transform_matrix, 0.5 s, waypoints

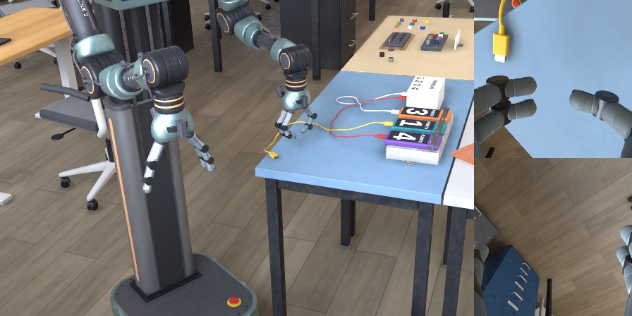R 544 -237 234, 0 0 -100, 0 100 0, 126, tips 0 -75 146, 12 74 147, -12 74 147. L 282 305 61, 0 0 -100, 1 100 0, 29, tips 0 23 129, 12 -22 130, -12 -22 130. Base. Camera 1574 -771 839, -74 49 -45, 58 81 -7
right matrix: -1.000 0.000 -0.002 0.544 0.000 1.000 -0.002 -0.237 0.002 -0.002 -1.000 0.234; gripper: 0.126; thumb: 0.000 -0.075 0.146; index: 0.012 0.074 0.147; middle: -0.012 0.074 0.147
left matrix: -1.000 0.013 -0.002 0.282 0.013 1.000 -0.005 0.305 0.002 -0.005 -1.000 0.061; gripper: 0.029; thumb: 0.000 0.023 0.129; index: 0.012 -0.022 0.130; middle: -0.012 -0.022 0.130
base: 0.000 0.000 0.000

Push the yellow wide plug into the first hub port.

right matrix: -1.000 0.000 -0.003 0.544 0.000 1.000 -0.001 -0.238 0.003 -0.001 -1.000 0.233
left matrix: -0.976 0.217 -0.009 0.238 0.217 0.976 0.000 0.238 0.008 -0.002 -1.000 0.031
